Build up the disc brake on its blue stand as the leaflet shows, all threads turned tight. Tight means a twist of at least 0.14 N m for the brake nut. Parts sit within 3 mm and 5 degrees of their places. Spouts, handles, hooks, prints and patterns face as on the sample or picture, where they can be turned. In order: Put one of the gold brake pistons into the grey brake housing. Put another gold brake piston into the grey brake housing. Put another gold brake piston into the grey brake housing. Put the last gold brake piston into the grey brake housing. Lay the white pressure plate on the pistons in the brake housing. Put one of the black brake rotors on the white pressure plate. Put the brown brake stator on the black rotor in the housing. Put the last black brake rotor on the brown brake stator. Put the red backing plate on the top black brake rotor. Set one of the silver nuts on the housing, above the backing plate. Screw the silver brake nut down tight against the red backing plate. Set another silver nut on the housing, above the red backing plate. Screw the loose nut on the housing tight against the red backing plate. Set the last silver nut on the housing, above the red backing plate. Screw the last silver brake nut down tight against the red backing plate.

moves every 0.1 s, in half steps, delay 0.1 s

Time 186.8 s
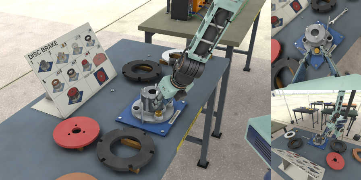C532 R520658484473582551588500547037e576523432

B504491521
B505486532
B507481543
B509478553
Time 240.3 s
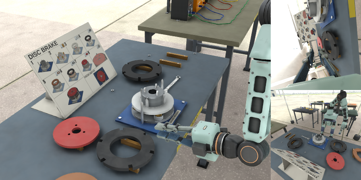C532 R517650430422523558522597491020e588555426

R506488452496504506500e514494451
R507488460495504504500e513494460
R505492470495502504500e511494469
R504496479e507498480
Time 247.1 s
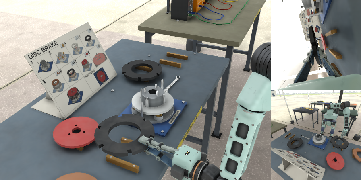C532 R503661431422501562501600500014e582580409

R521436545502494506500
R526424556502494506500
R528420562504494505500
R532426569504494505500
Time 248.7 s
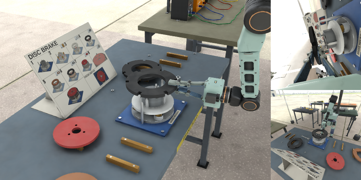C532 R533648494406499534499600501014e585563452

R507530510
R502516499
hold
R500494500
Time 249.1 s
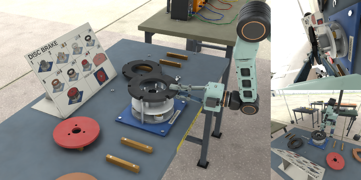C532 R534654497406499534499600501014e583571456

hold
hold
R500496500502498506500
R500500500
R502504499500498504500
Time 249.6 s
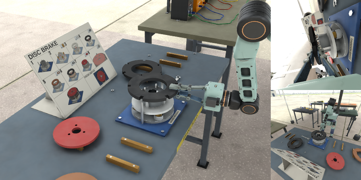C532 R534653497406498533499600501014e583570456

R502506499500498504500
R502508499500496504500
R500508500
R500508500e494512496
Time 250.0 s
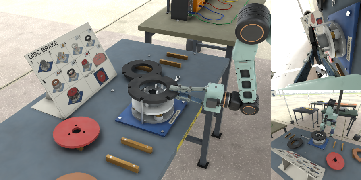C532 R535656497405499530498600499014e583573457

R500508500
R499508498
R500508500501500502500
R502508499499500498500
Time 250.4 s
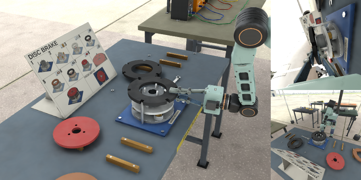C532 R534658497405498531498600499014e582576457

R502508499
R501508497500498500500
R502508499500498500500
R502508499499498498500
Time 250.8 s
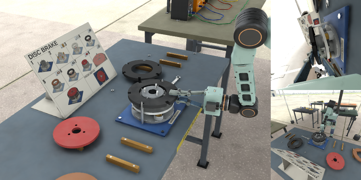C532 R534661497405502531501600498014e582576457

R502508499499498498500
R502508499500500500500
R502506499500500500500
hold
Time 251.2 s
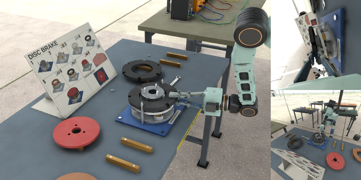C532 R535663497405506531505600497014e582575457

hold
R502494499503498501510
R502494499502500495505
R509496496502500495500
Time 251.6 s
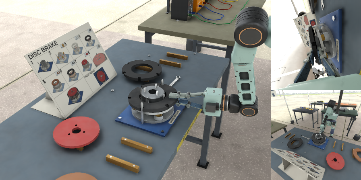C532 R534664497405508530507600496014e582574456

R515498494
R517500495
R519500494
R519502494e495508498
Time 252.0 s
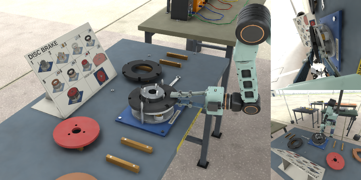C532 R537663496405510530510599497019e583573456

R517502495e496510500
R512506497e497512503
R508514499501500502500e495518504
R504514498e496526502
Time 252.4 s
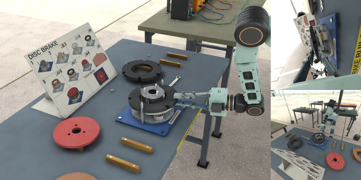C532 R540664495405510530510599497019e582575456

R506514498501500502500
R516506496501500502500
R525500492
R530498489
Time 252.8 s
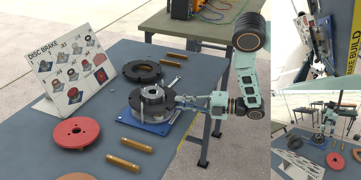C532 R542667495405508530508600498019e581579457

R530500489
R517502495
hold
hold
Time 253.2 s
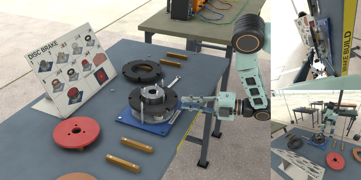C532 R547667493405508530508600498019e581580458

R507486495
R511472485
R495474463e498468470
R472486440499500498503e497470451
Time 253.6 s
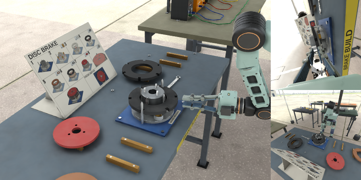C532 R548664492405509530508600498019e581578457

R458496422
R451498415498502496504
R447500412
R447500412498500496500e504476442
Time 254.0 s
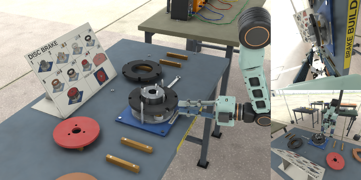C532 R538662473406511531510599497023e581569444

R447502412498500496500
R449500411498500496503
R449500411
R447500412498500496500
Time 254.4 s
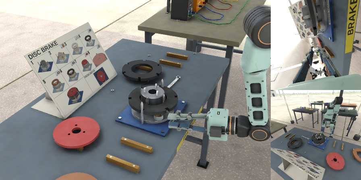C532 R529662456406513532512599496026e582566435

R447502412e507490449
R447500412498500496503e506496454
R449500411498500496500e507496460
R448500413498500496500
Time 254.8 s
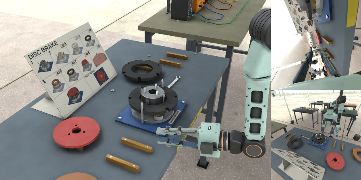C532 R517662437406515532514599495029e583565425

R449500411498500496500
R449502411498500496503
R447502412498500496500
R447502412498500496500
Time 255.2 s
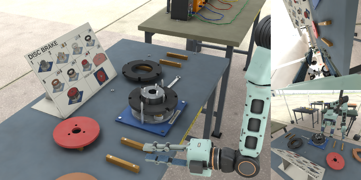C532 R506662417407518533517598494032e584566416

R449500411498500496500
R449500411498500496503
R449502411
R449502415498498496500
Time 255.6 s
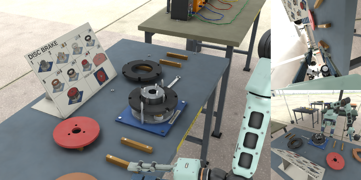C532 R495662398408520534519598493035e584571408

R452508429
R458516446499498498500
R469524472
R479524492
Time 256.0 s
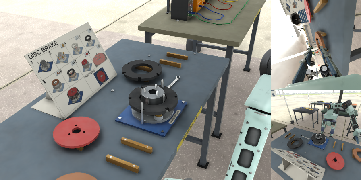C532 R485664382408522533521597492035e584581401

R490518502
hold
R501500502
hold
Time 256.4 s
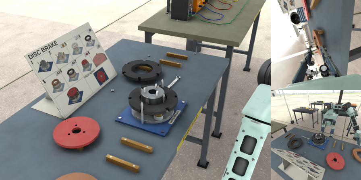C532 R482668381408522533521597492035e584585400

hold
hold
R489512505
R477522508
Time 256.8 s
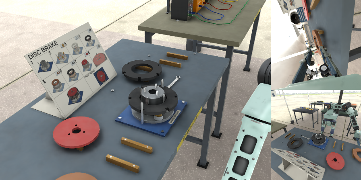C532 R482668381408522533521597492035e584585401

R467530510
R467528510
R470520511
R472510510
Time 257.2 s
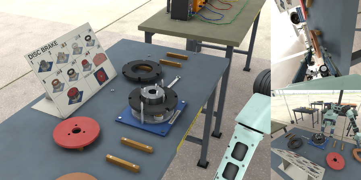C532 R475674383408522533521597493035e583593401

R473506509499500498500
R473508509
R475508508
R477504508501500502493
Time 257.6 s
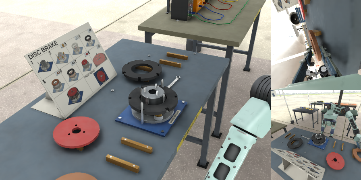C532 R469676385409523533522597492035e582598402

R487496505501500506500
R497488499501498508487
R501484497504498509500
R502484499504500509500
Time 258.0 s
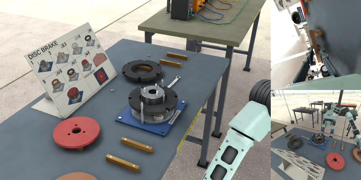C532 R466674386407518533517598494020e582601402

hold
hold
hold
R500500500500500500480
hold
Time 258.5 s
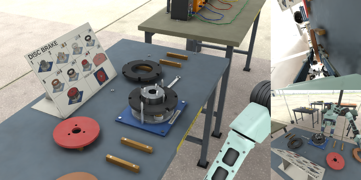C532 R467673386407516533514599494020e583602401

hold
R500498500
hold
hold
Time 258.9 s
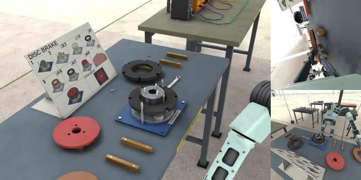C532 R467673386407516533515599494014e583602401

hold
hold
R500492500502500504500
R500482500504500509500
R500466500505500513500
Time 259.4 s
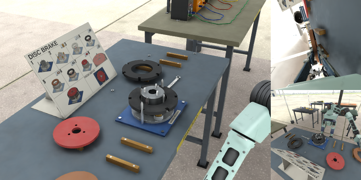C532 R466672386407515533514599495014e583602401

R500458500507500517500
R500458500505500517500
R500466500504500514500
R500476500504500509500
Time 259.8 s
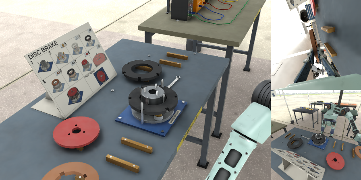C532 R466664386406503534502600499014e583601400

R500490500502500506500
hold
hold
hold
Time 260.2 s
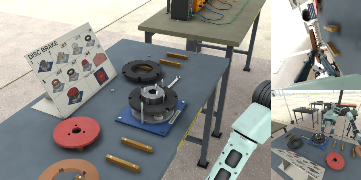C532 R466663386406501534501600499014e583601400

hold
R508488514
R517478530502498504500
R526468550502494504500
R533464562501494502500
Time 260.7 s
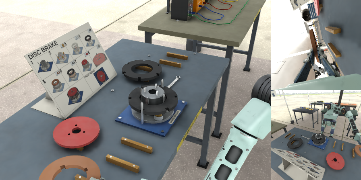C532 R469660390405500532500600500013e582592403

R540454572500494500500
R544450579501494502500e506410539
R544448583501494502500e511414541
R544452583501492502500e513424545
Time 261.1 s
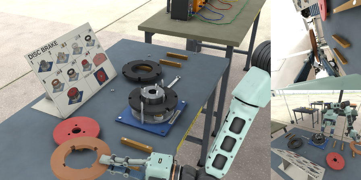C532 R477652404404500526500600500014e582576410

R545456585499492503500
R548462588500494504500
R548474588502494504500
R550482592501492502500
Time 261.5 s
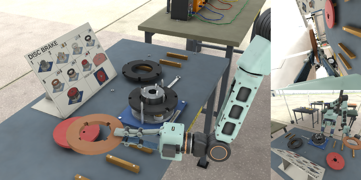C532 R488642424402500519500600500014e586559424

R551490594501490502500
R550496592501490502500
R550500592501492502500e501492549
R549498590501492502500e503496549
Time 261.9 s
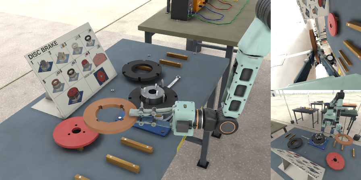C532 R499641444401500510500600500014e587554436

R551498589501492502500e503500553
R552500591499492503500e503504558
R551500589499492503500e504508559
R550500592501492502500e504510561
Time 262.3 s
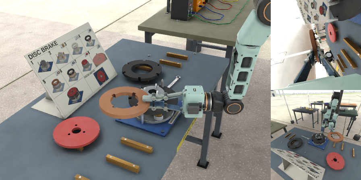C532 R509641461400500504500600500014e588554445

R551498594501492502500e506514560
R552498591501490502500e507516562
R551500589501490502500e509520561
R549500590500492504500e510524563
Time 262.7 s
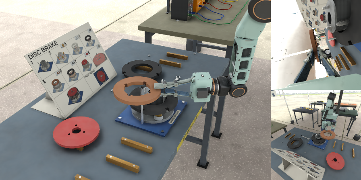C532 R520641481400501495501600500014e590557458

R548510588499492503500e510534565
R545520581501492502500e510540563
R536538565501496502500e509548561
R524550542499500503500e517548565
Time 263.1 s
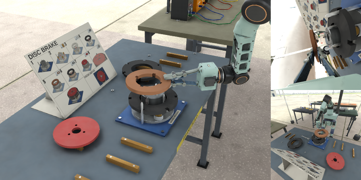C532 R530643501401500487500600500014e592564473

R513548521e522534558
R506536508e520520542
R500518500e511508521
Re503504507
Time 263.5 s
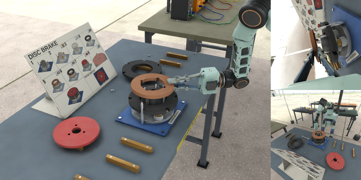C532 R534653507401499487499600500014e596572484

hold
R500498500501498502500
hold
hold
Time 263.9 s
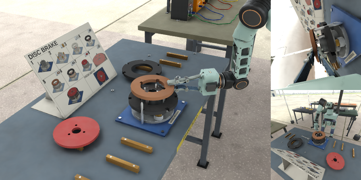C532 R533654506401500487500600500014e596572485

hold
hold
R502498499
hold
hold
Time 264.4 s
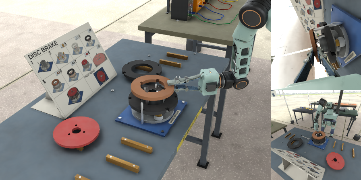C532 R533654506401500487500600500014e596572485

hold
R500500500
R501504502498500501500
R501508502
R501510502498498501500
R500512500
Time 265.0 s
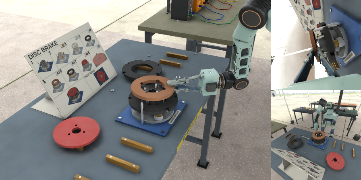C532 R534655507401500487500600500014e596573486

R501510502499500498500
R500510500501502497500
R502510499501500497500
R502510499501500497500
